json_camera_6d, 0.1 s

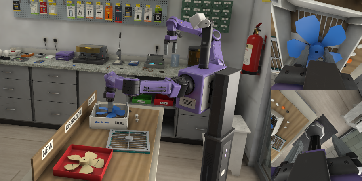R 251 -282 2012, -5 95 31, 66 -20 73, 94. L -167 120 1816, -5 95 31, 1 -31 95, 47. Base. Camera 787, 5 -95 -31
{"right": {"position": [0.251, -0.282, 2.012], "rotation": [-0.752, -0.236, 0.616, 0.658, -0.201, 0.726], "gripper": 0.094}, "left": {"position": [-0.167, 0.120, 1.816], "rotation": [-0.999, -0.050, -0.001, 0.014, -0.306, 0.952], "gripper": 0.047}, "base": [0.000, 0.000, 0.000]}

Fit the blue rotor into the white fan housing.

{"right": {"position": [0.251, -0.282, 2.012], "rotation": [-0.752, -0.237, 0.616, 0.658, -0.200, 0.726], "gripper": 0.094}, "left": {"position": [-0.167, 0.123, 1.817], "rotation": [-0.999, -0.051, -0.001, 0.015, -0.307, 0.952], "gripper": 0.037}, "base": [0.000, 0.000, 0.000]}
